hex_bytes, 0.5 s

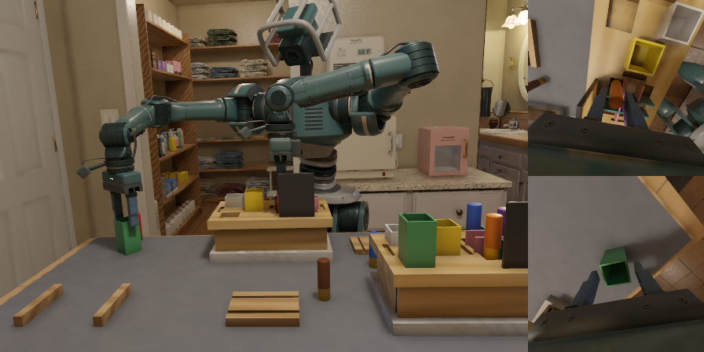R -357 270 936, 1 100 -1, -74 1 67, 62. L 34 199 892, -1 100 0, 7 0 100, 31. Base. Camera 365, -1 18 98, 100 4 0

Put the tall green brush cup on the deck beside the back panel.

7FA8058AB800800800703800800800800800800B6E800800800
